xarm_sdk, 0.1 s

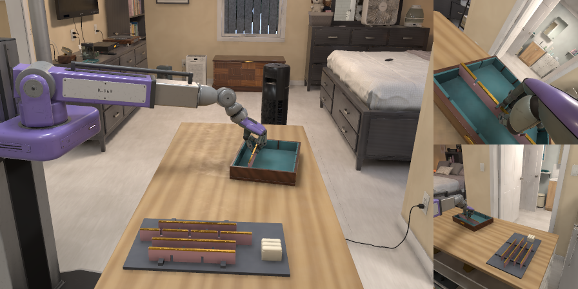R 700 300 64, 0 3 -100, 98 20 1, 2, tips 14 40 122, 22 58 122, 6 55 123, -8 28 64, -17 30 56. Base. Camera 894 -1112 618, -22 91 -35, 97 24 0
arm.set_servo_cartesian([700.1, 300.3, 64.3, 179.7, -1.7, 101.7])
arm.set_gripper_position(17)
arm.move_thumb(14.1, 39.5, 121.5)
arm.move_index(22.3, 58.1, 121.6)
arm.move_middle(5.9, 54.5, 122.7)
arm.move_ring(-8.2, 28.3, 64.3)
arm.move_little(-16.7, 30.5, 56.0)
base.move(0.0, 0.0, 0.0)

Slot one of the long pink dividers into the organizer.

arm.set_servo_cartesian([700.1, 299.4, 57.1, 179.7, -1.7, 101.7])
arm.set_gripper_position(0)
arm.move_thumb(14.9, 45.5, 119.5)
arm.move_index(22.0, 55.7, 120.9)
arm.move_middle(5.7, 50.8, 121.0)
arm.move_ring(-8.2, 28.5, 63.0)
arm.move_little(-15.8, 30.6, 57.6)
base.move(0.0, 0.1, 0.0)
